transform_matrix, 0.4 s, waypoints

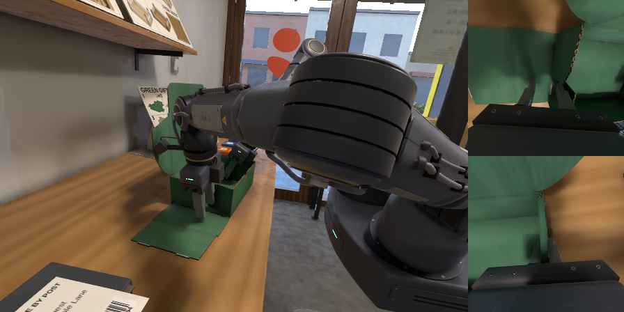R 490 -116 842, 45 -5 -89, -12 -99 0, 9. L 490 132 849, -7 -20 -98, -11 -97 21, 42. Base. Camera 355 634 1125, 15 -95 -28, -98 -18 9
right matrix: 0.888 -0.117 0.445 0.490 -0.104 -0.993 -0.052 -0.116 0.448 0.000 -0.894 0.842; gripper: 0.009
left matrix: 0.992 -0.111 -0.068 0.490 -0.122 -0.972 -0.200 0.132 -0.044 0.207 -0.977 0.849; gripper: 0.042
base: 0.000 0.000 0.000

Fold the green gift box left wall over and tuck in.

right matrix: 0.876 -0.115 0.468 0.491 -0.101 -0.993 -0.054 -0.117 0.471 0.000 -0.882 0.834; gripper: 0.000
left matrix: 0.992 -0.111 -0.062 0.506 -0.121 -0.971 -0.207 0.216 -0.037 0.212 -0.976 0.869; gripper: 0.070
base: 0.000 0.000 0.001
